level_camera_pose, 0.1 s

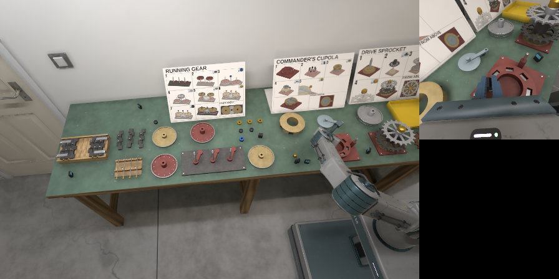R 577 1049 682, 56 63 54, 69 0 -72, 11. Base. Camera 1127, -2 84 53, 100 3 0
R644762420556563554569500428011 B500500500

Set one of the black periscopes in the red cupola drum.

R645764421556563554569500428000
